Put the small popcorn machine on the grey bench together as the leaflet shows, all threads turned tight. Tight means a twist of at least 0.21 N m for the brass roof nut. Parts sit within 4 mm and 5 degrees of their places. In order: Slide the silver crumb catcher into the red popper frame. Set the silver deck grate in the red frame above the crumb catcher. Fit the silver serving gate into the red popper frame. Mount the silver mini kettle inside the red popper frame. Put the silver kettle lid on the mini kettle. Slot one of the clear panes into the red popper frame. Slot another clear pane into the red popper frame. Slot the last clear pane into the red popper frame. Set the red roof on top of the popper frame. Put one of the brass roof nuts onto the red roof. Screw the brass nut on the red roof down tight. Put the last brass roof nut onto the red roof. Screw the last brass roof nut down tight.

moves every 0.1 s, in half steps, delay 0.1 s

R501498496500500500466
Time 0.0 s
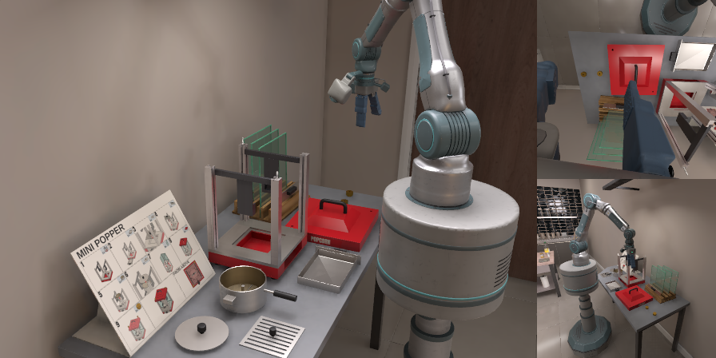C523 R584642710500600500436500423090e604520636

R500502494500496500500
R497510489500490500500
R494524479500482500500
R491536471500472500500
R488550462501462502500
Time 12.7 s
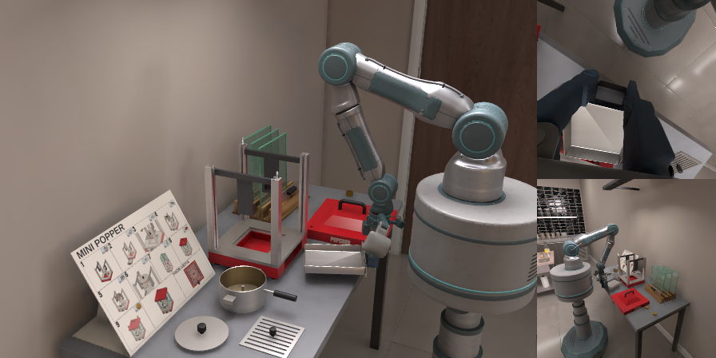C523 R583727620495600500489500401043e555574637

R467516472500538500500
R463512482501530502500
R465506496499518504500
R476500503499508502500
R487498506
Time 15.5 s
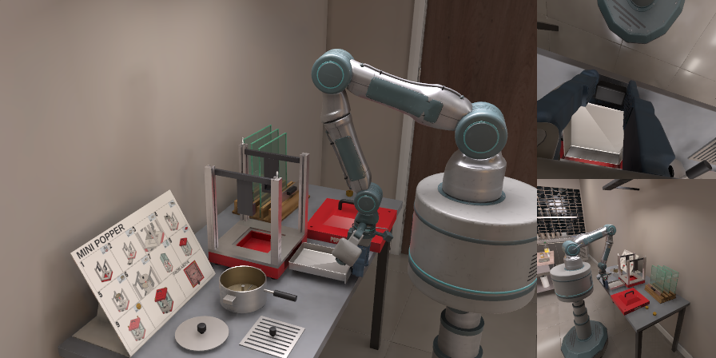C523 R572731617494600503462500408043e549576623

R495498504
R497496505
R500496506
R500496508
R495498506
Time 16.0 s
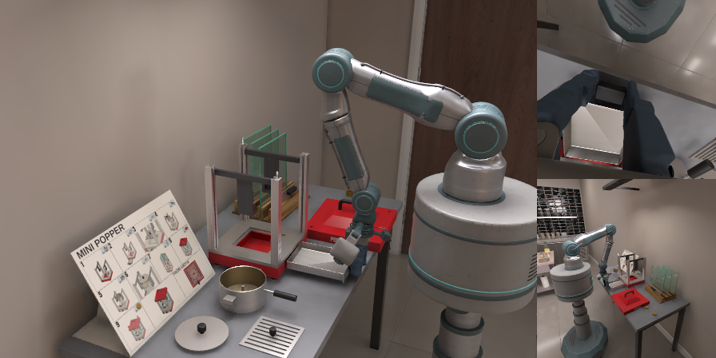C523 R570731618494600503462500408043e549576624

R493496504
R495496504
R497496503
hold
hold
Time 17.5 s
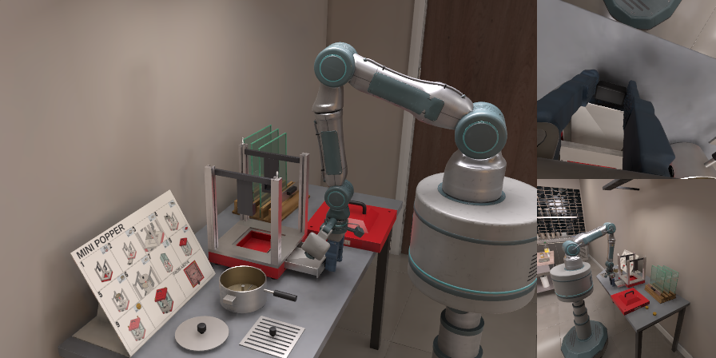C523 R550731625495600502458500409043e551572624

R458498521
R471498515
R480498510500500500511
R489498505
hold
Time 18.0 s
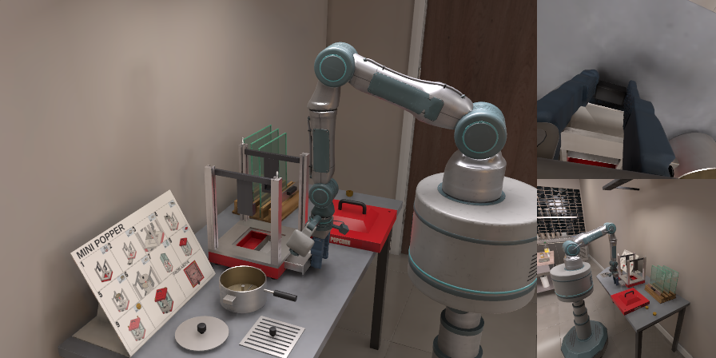C523 R541731629495600502458500409044e551572626

hold
hold
R497496497501500504500
R494496495504500507500
R489496499507500515500
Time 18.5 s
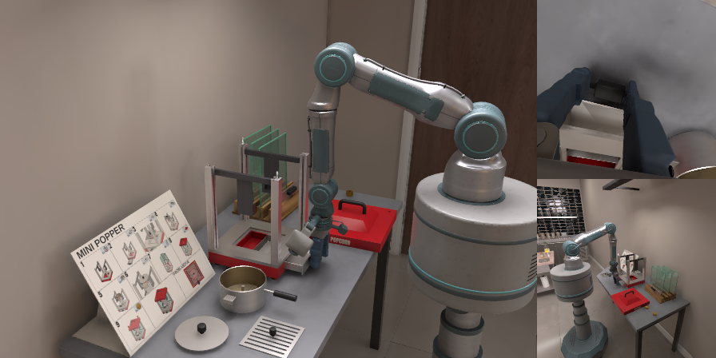C523 R540731629493600503458500409054e551572625

R485496505511500522500
R480496508513500529500
R476494511514500533500
R474494512513500529500
R473494514511500522500
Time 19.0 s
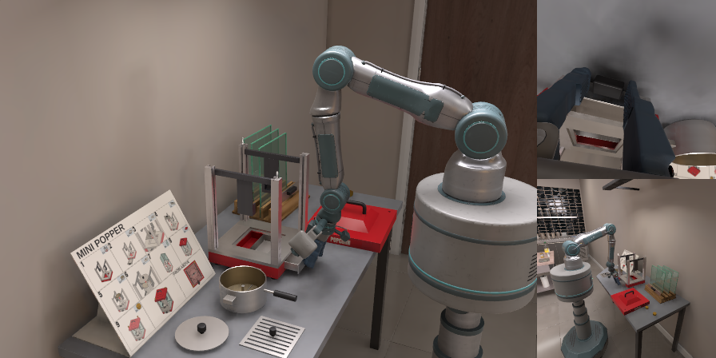C523 R535731631471595513458500409054e550574624

R473496514506500513500
R475498514
R478498511
R481496508
R489496505
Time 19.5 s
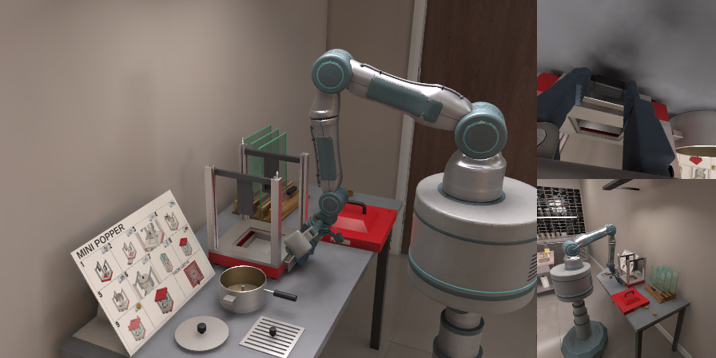C523 R528730634464592517458500409054e549576624

hold
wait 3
R501498502
R499498502
hold
R498498501
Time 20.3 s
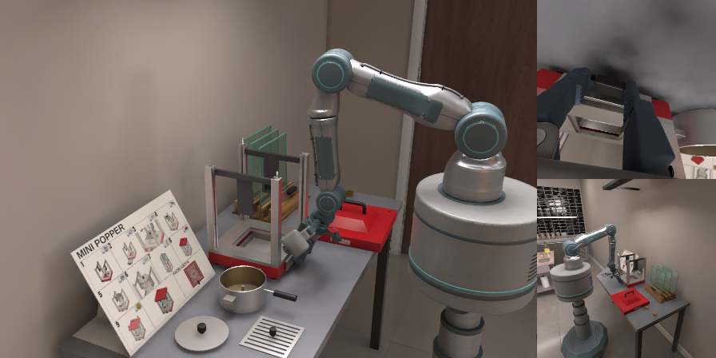C523 R526730635464592517458500409054e549576624

R496498501
R497498503
R497496503
R497496503
R497496503
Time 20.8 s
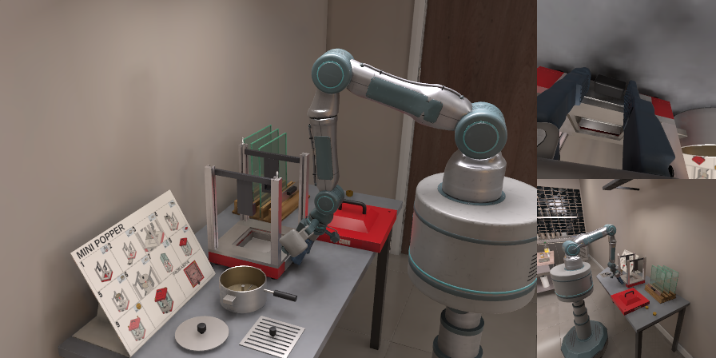C523 R525730635464592517458500409054e549576624

R499498502
hold
R502498499
hold
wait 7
R515492495
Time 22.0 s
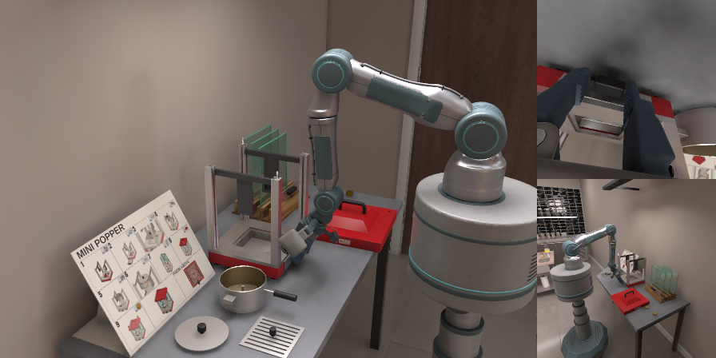C523 R525730635464592517458500409054e549576624

R529486487
R542480481499498498500
R546476480498498494500
R541468483493500483500
R535462485488500472500
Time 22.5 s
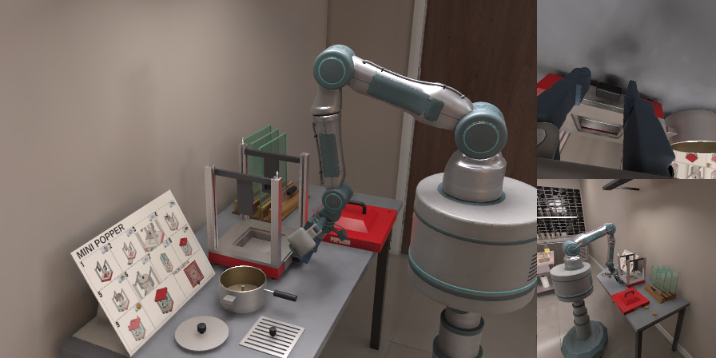C523 R532727632466593516459500409054e550572623

R533456486484500467500
R531456486484500467500
R526464490488500474500
R519472492490500482500
R512472492495498489500
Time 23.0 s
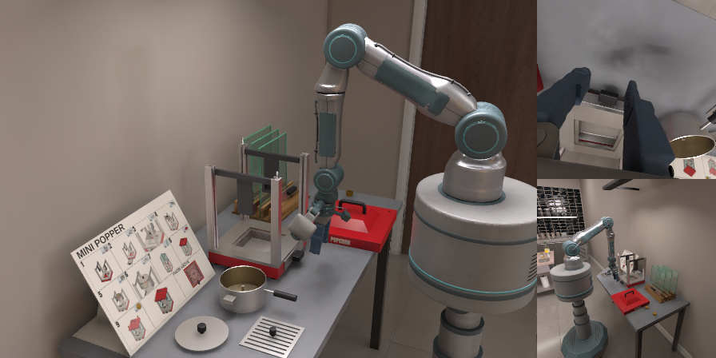C523 R540717628489599505459500409054e556559622

R509468489498494494476
R505458475499484498500
R499452461500470500500
R488454441501454498500
R479462425501442498500
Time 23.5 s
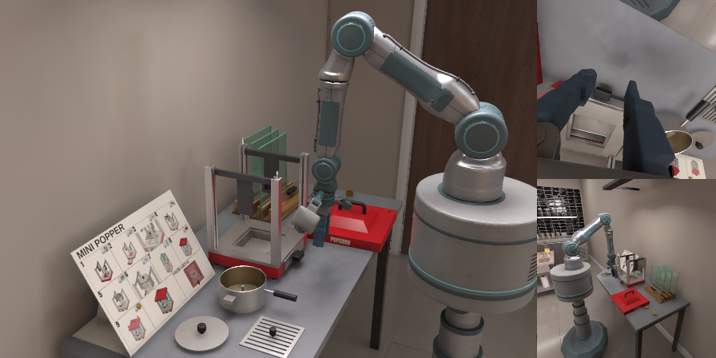C523 R541708623494600502470500405036e560550617

R470474413499432498500
R466486408499426498500
R461494405499426498500
R458498404499426498500
R458502404499426498500
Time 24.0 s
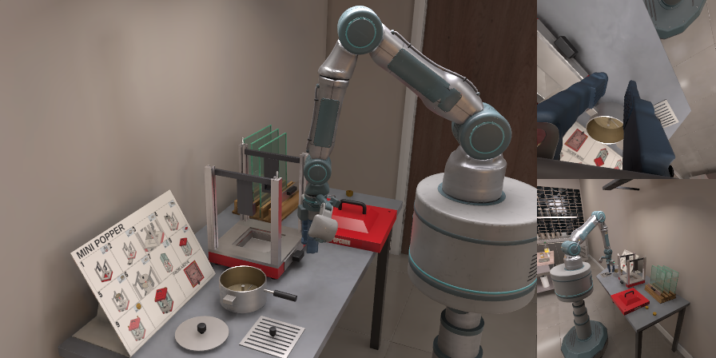C523 R533703601496600500531501405030e560546599

R458504404499426498500
R458508404500426500500
R457510406500426500500
R460518408500426500500
R460524410500426500500
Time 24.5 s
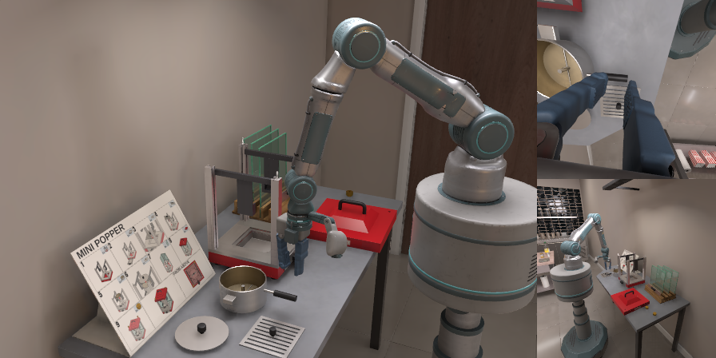C523 R521705575498600499584501446030e557552581

R465534419500432500500
R471542431500440500500
R479548450500454500500
R485548465500468500500
R494538481501482502500
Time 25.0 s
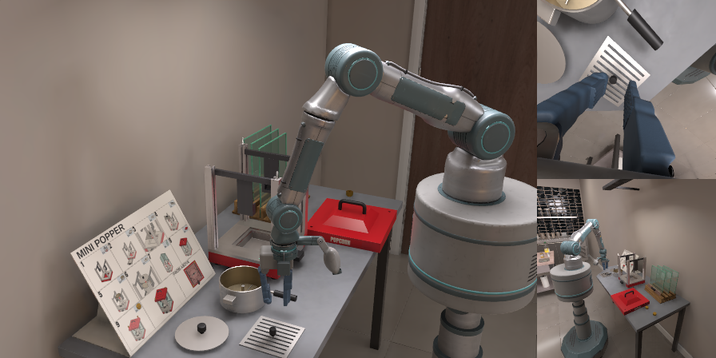C523 R512715555500600500600500501030e552565567

R500528492501492502500
R502512499
hold
hold
hold
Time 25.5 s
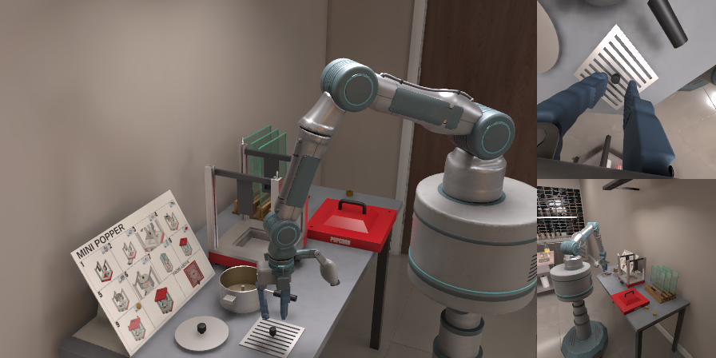C523 R511722553500600501600500510030e550571565

R502498499
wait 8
R497508497
R493520496498500501500
R492536494
R494544495
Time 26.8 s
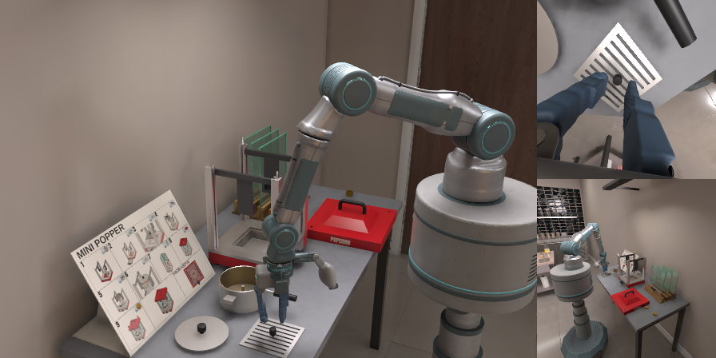C523 R510725552500600500600500510030e549574565

R499546496
R500538500
R498524501
R496510499
R496500499
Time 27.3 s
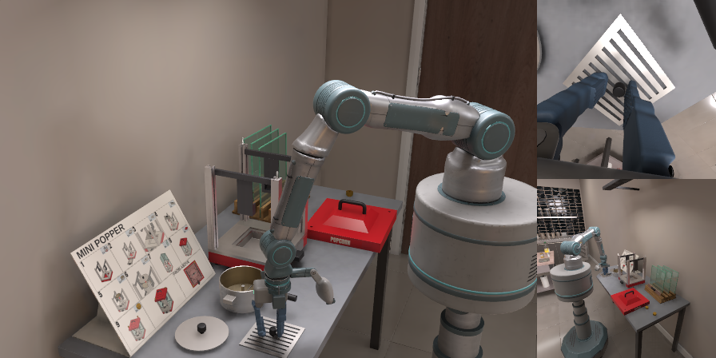C523 R508735552500600500600500510030e547584564

hold
hold
R502498499500500500470
hold
hold
hold
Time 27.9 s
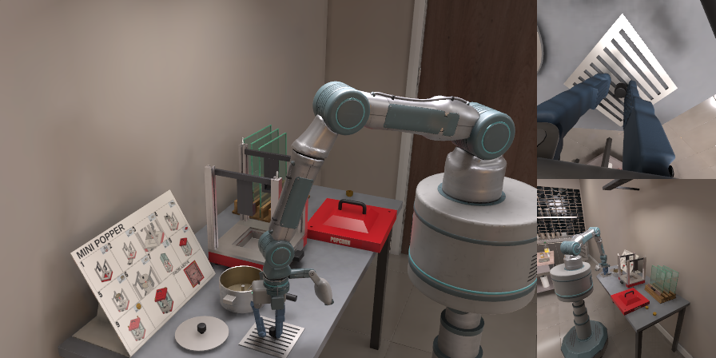C523 R508735551500600500600500510018e546584564

hold
R502498501
R502492501
R502482501
R502470499
R502460499
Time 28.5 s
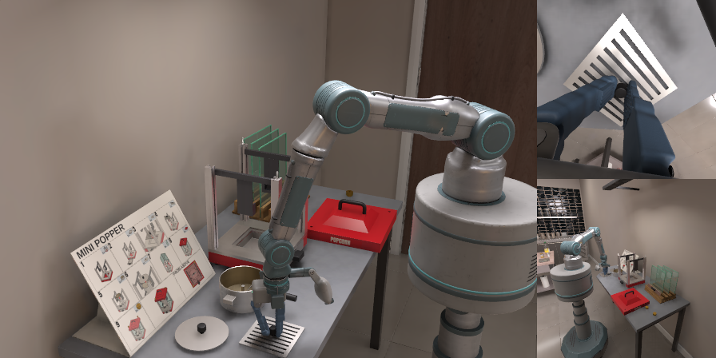C523 R508734552500600500600500510016e547583564

R502460499
R502468501
R502480501
hold
hold
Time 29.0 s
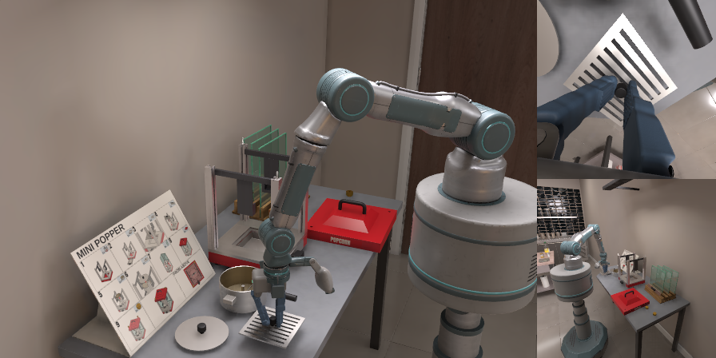C523 R508727552500600500600501510016e548577565

hold
R502496499
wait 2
R511482501
R521466502500498500500
R536446508500494500500
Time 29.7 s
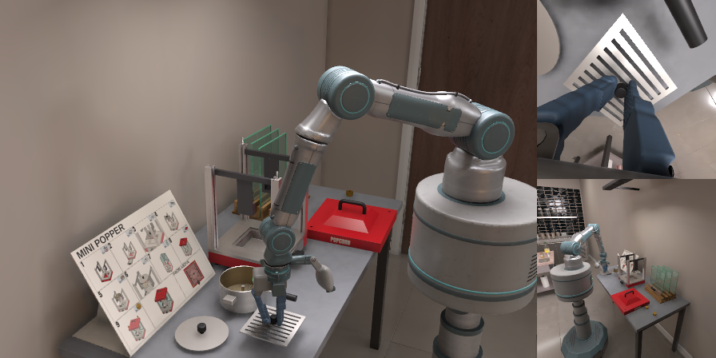C523 R509725552499600500600501510016e549576564

R547434517500494500500
R560424540500494500500
R571426562
R573438584
R570454600501502498500
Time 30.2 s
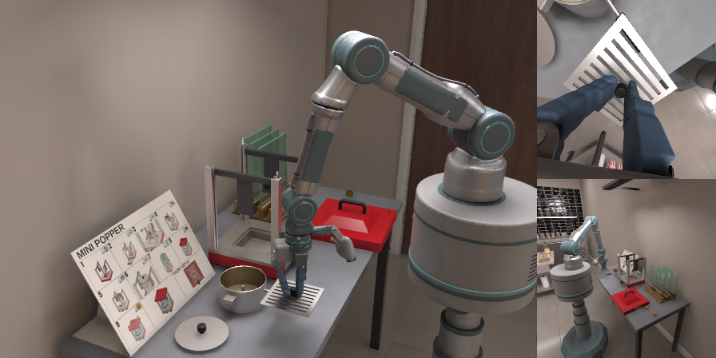C523 R523708561499600499599501514016e556557570

R567468611501506498500
R564474614
R564478614500506500500
R564480614
R561486618502504499500
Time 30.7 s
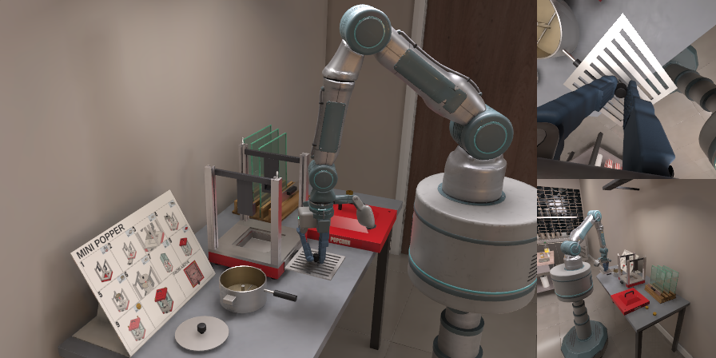C523 R540701590499600499599501510016e562544589

R553490622
R541492623
R526492620
R505494601501500498500
R486496579
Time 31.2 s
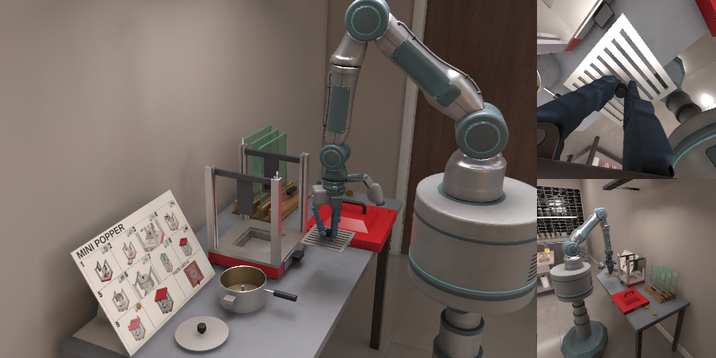C523 R550698621500600499600500509016e567541614

R476496551
R473498529
R467498521
R458500521
R445502527
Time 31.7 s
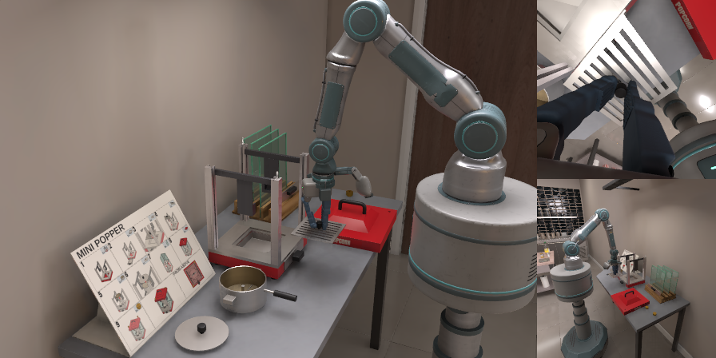C523 R543698632501600500600499509016e568542622

R436502530
R431502533
R429502534
R429502534
R430502532
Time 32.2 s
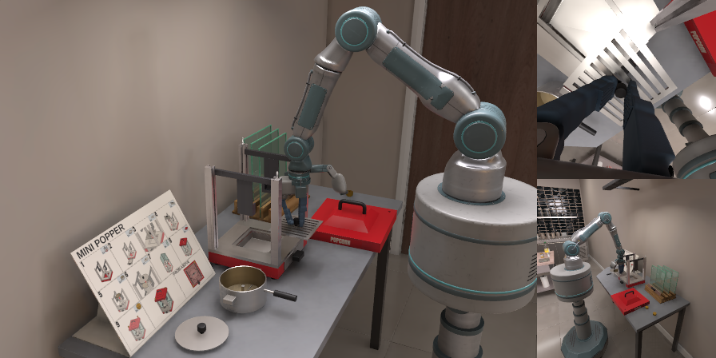C523 R525700640501600500600499509016e564549625

R432502531
R431500533
R431502535
R433508535
R443526532
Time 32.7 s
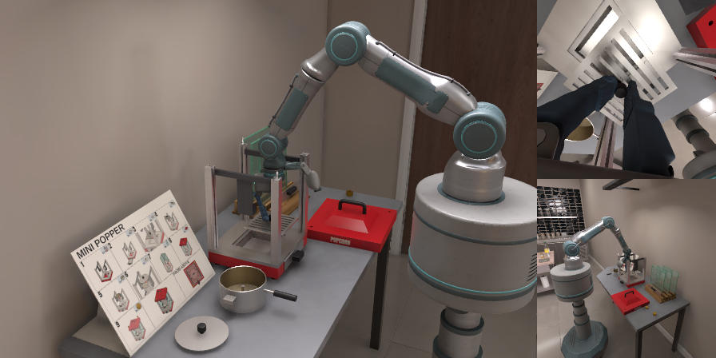C523 R506701649501600500600499509016e558559628

R456542528
R478558523
R495560518
R505550511
R504530507
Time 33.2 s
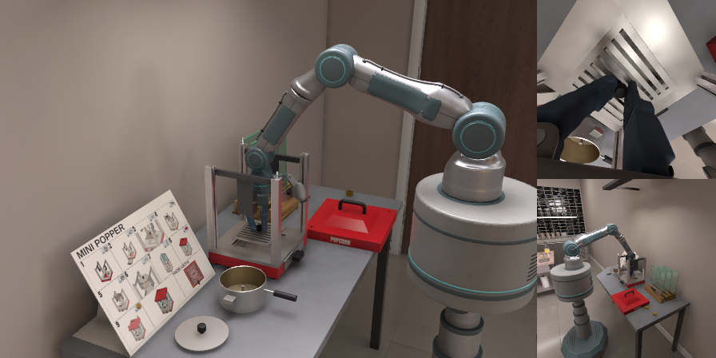C523 R498715656501600500600499509016e553574632

R503512503501500502500
hold
hold
hold
hold
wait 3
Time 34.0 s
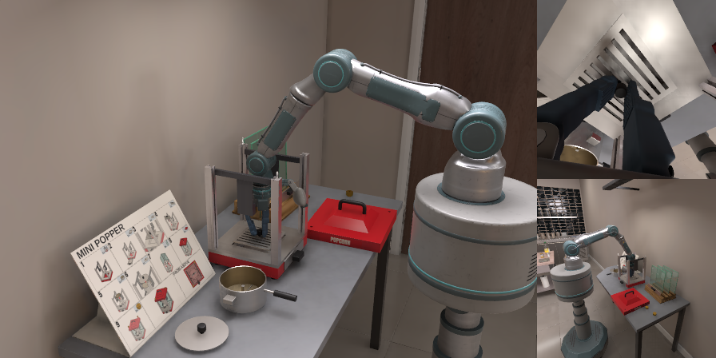C523 R498718656500600500600500509016e552578633

hold
R502498499
R502500499500498500500
R500504500
R500504500
R502504499
R502504501
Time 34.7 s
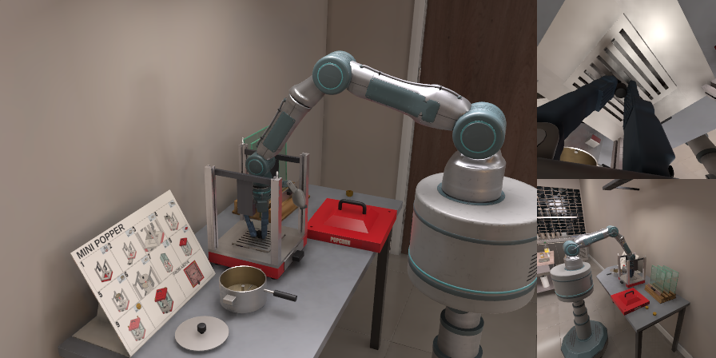C523 R498719656500600500599500510016e551579633

R502504501
R502504501
R502502499500500500500
R502504499
R502502499
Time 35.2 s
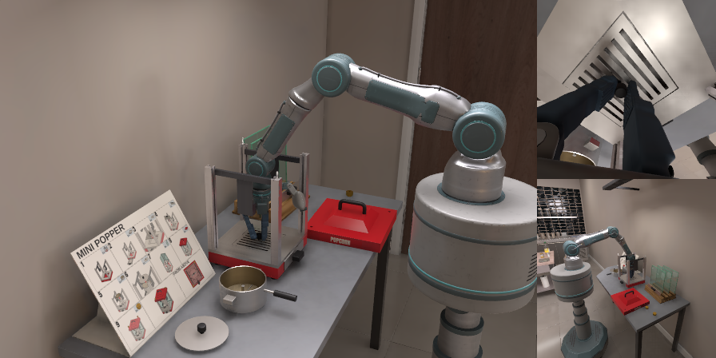C523 R498721656501600500599499510016e551581633

hold
R504496499
hold
hold
hold
